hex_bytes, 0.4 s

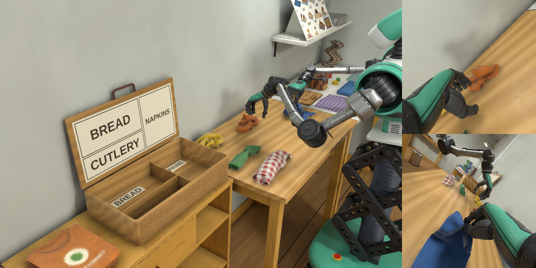R 499 822 1913, -27 92 -28, -62 -39 -69, 0, tips 20 46 124, 27 57 127, 4 44 123, -12 47 121, -28 49 109. L 281 794 1731, 0 100 0, 68 0 -73, 50, tips 15 -14 125, 21 -79 125, 4 -79 126, -13 -79 122, -28 -82 110. Base. Camera 1712, 0 46 89, 100 0 0

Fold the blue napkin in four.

81963D849716803803FFF8008008008008008008008008008008008008008008008008008008008008007A7800800800800800800800800800800800800800800800800800800
